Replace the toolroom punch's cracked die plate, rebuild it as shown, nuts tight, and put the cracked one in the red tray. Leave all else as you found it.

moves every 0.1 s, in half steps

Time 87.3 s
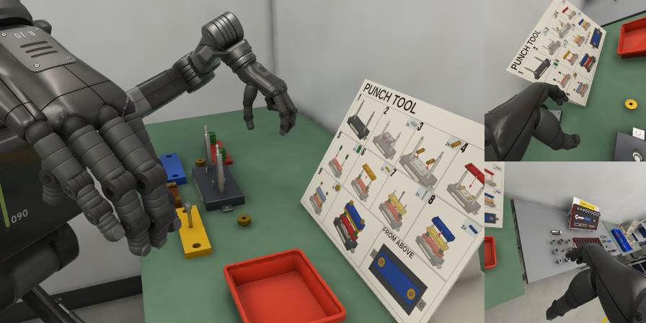C524 R468537320500600500588500453096t515488623i521606624m504606625r487607622l472604602e385537329 L505575471500600500413500549067t515494624i524412625m506412626r490460566l478461560e455558549

L566486529500524500500
L582484536500530500500
L590482539500534498500
L594482541500536498500
L594482543500536498500
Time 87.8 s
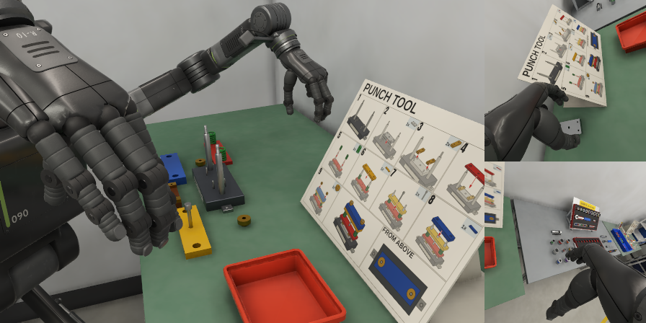C524 R468537321500600500588500453096t515488623i521606624m504606625r487607622l472604602e385537329 L525571480499600500428499570067t515494624i524412625m506412626r490460566l478461560e459558545

L592484541500534498500e535472448
L586494538500532498500
L578510534500528496500
L555546525500520498500
L533574518500512498500
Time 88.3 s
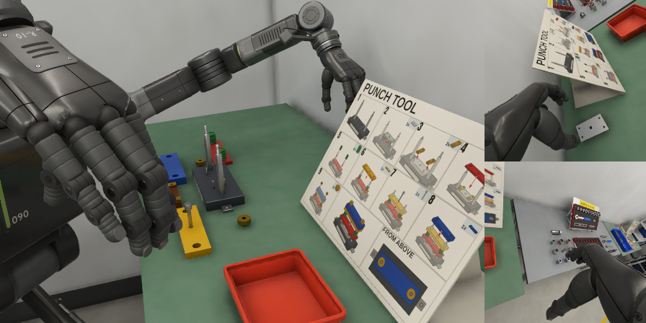C524 R469537320500600500588500453096t515488623i521606624m504606625r487607622l472604602e385537329 L547576489499600499450500587067t515494624i524412625m506412626r490460566l478461560e468554531

L513594509
L502600504
L498600500e489540527
L496596500e489532523
L496578498
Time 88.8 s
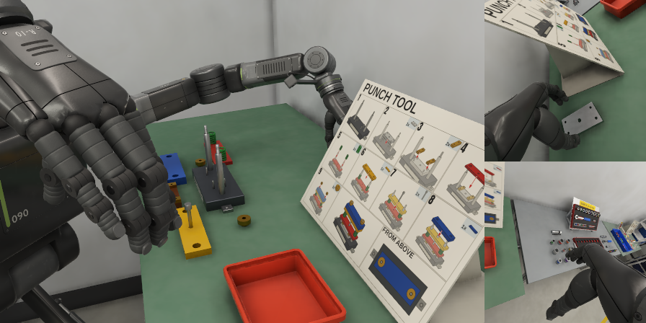C524 R468537321500600500588500453096t515488623i521606624m504606625r487607622l472604602e385537329 L548602490500600500451500587067t515494624i524412625m506412626r490460566l478461560e467564537

L496552498
L498524498
L498506500
hold
hold
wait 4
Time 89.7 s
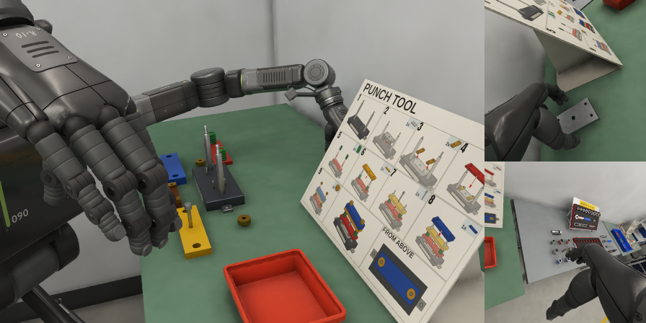C524 R468537321500600500588500453096t515488623i521606624m504606625r487607622l472604602e385537329 L548608490500600500451500587067t515494624i524412625m506412626r490460566l478461560e466567538

L498510496500504500500
L498524494502506500500
L498534494502506500500
L498530496
L498516498
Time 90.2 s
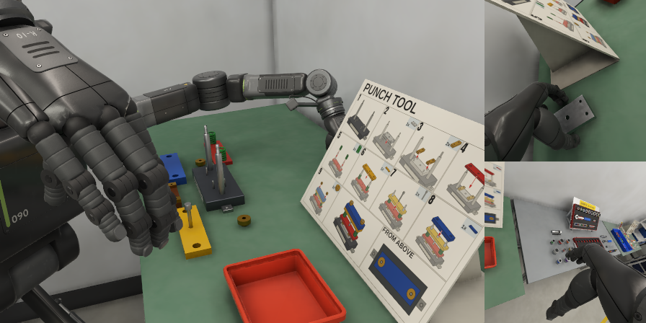C524 R469537321500600500588500453096t515488623i521606624m504606625r487607622l472604602e385537329 L548615489500600500454500589067t515494624i524412625m506412626r490460566l478461560e467569537

L496504500
hold
hold
hold
Lt500495500i500506500m500506500
Lt500489500i500511500m500511500
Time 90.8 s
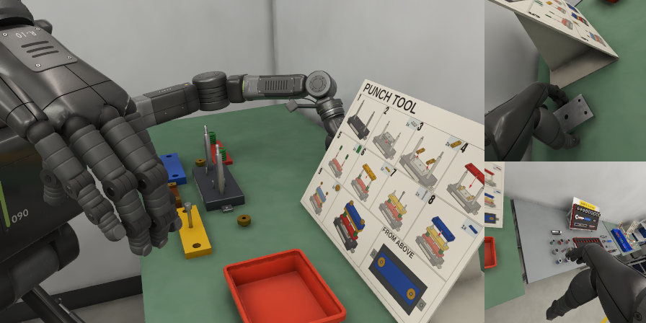C524 R468537321500600500588500453096t515488623i521606624m504606625r487607622l472604602e385537329 L548615489500600500454500589061t515492624i524415625m506415626r490460566l478461560e467570538

Lt500488500i500512500m500512500
Lt500489500i500512500m500512500
Lt500490500i499500500m500502500
Lt501487498i499507499m500507498r500500499l501499499
Lt503471493i498514497m499514495r500500497l501500497
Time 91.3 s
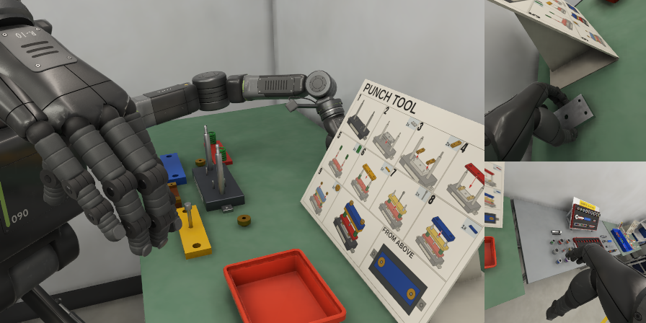C524 R468537321500600500588500453096t515488623i521606624m504606625r487607622l472604602e385537329 L548615489500600500454500589046t515484625i524422626m506423626r490460566l478461560e467570538

Lt504460486i498522495m499521492
L498484500r500500497l501500497
L496460500t504459485i498524494m499524492r500500497l501500497
L484430505i498525494
L465408514498500498500r500500497l500500498
